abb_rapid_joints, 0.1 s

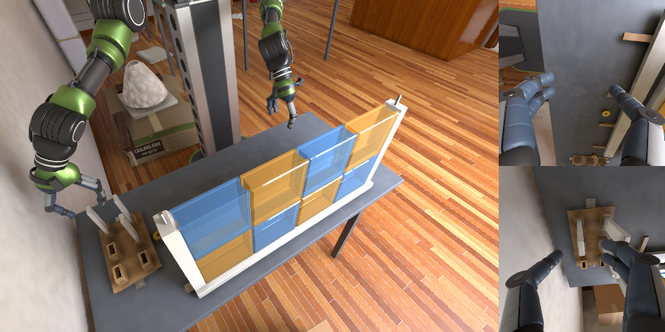R joints 45 23 52 -30 -46 -117, 470 -641 160, 14 3 -99, -1 100 3, 56, tips 0 -37 145, 12 36 147, -12 36 147. L joints -34 -2 84 -26 -52 -136, 447 19 152, -3 0 -100, 100 -1 -3, 81, tips 0 50 145, 12 -49 147, -12 -48 146. Torso joints 835. Base. Camera 1016 -453 706, -58 34 -74, 53 85 -3
T_ROB_R: MoveAbsJ [45.0,23.1,52.3,-29.8,-45.8,-116.8], vmax, fine, tool0;
T_ROB_R: g_MoveTo 55.5;
T_ROB_R: Set_thumb [0.0,-36.8,145.1];
T_ROB_R: Set_index [11.5,35.7,146.5];
T_ROB_R: Set_middle [-11.5,36.0,146.5];
T_ROB_L: MoveAbsJ [-33.7,-1.7,84.0,-25.8,-51.6,-136.0], vmax, fine, tool0;
T_ROB_L: g_MoveTo 81.2;
T_ROB_L: Set_thumb [0.0,49.8,145.2];
T_ROB_L: Set_index [11.5,-48.5,146.5];
T_ROB_L: Set_middle [-11.5,-48.4,146.4];
Set_torso [835.1];
Set_base [0.0,0.0,0.0];

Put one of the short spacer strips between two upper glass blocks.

T_ROB_R: MoveAbsJ [45.0,24.4,47.2,-31.7,-42.6,-114.1], vmax, fine, tool0;
T_ROB_R: g_MoveTo 46.4;
T_ROB_R: Set_thumb [0.0,-31.8,145.1];
T_ROB_R: Set_index [11.5,30.7,146.5];
T_ROB_R: Set_middle [-11.5,31.0,146.5];
T_ROB_L: g_MoveTo 81.6;
T_ROB_L: Set_thumb [0.0,49.6,145.1];
T_ROB_L: Set_index [11.5,-48.4,146.5];
T_ROB_L: Set_middle [-11.5,-48.3,146.4];
Set_base [0.0,0.2,0.0];
